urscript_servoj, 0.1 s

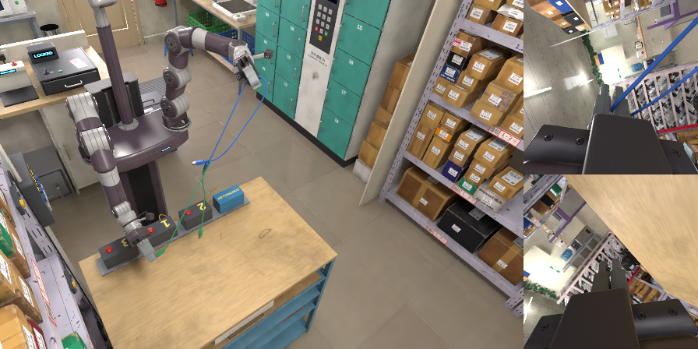R joints 9 14 81 71 -16 -46 129, 539 -223 178, 85 6 -52, -47 53 -70, 7. L joints 19 13 -14 91 -89 -43 -29, 586 208 796, 91 -40 1, 20 43 -88, 7. Torso joints 872. Base. Camera 1327 -432 1358, -52 49 -70, 65 76 5
servoj([0.1638, 0.2486, 1.4187, 1.2356, -0.2818, -0.7954, 2.2498]) # right
rq_move(236) # right
servoj([0.3291, 0.2273, -0.2469, 1.5882, -1.5556, -0.7455, -0.4992]) # left
rq_move(235) # left
set_torso([0.872])
set_base([0.000, 0.000, 0.0000])

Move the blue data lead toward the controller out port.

servoj([0.1710, 0.2736, 1.4178, 1.2180, -0.2797, -0.7933, 2.2412]) # right
rq_move(255) # right
servoj([0.3424, 0.2308, -0.2520, 1.5707, -1.5713, -0.7544, -0.4765]) # left
rq_move(255) # left
set_base([0.000, 0.000, -0.0001])
